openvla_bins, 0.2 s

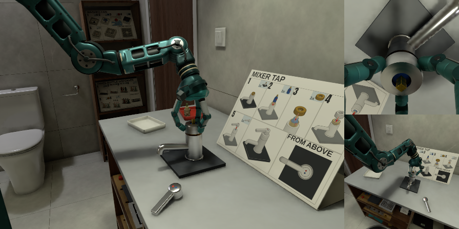R 67 36 802, 5 95 31, -59 -22 78, 47, tips 0 -32 152, 28 16 151, -27 16 152. Camera 1229, -4 -95 -31

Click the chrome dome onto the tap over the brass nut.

129 131 129 128 128 128 55 128 128 128 128 128 128 128 128 128
